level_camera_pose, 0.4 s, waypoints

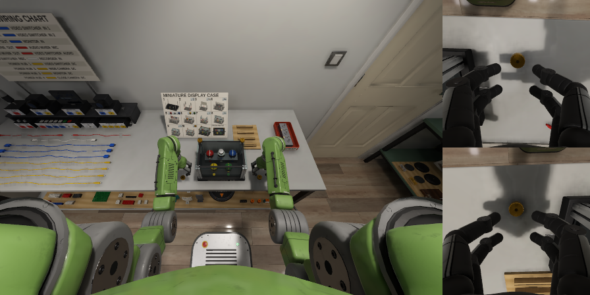R 226 766 369, 0 100 1, -100 0 0, 44, tips 18 -30 146, 18 30 147, -18 29 147, -18 -30 146. L -223 765 368, 0 100 0, -100 0 -1, 44, tips 18 30 147, 18 -30 147, -18 -30 146, -18 29 146. Base. Head 0 55. Camera 823, 0 82 57, 100 0 0
R556691342500600501400500500044t500500500i500500500m500500500r500500500 L444691342500600500400500499044t500500500i500500500m500500500r500500500 B500500500 E500500

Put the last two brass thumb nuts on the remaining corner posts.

R556701343500600500400500500044m500499499r500501499 L444702342499600500400499499044 E499500
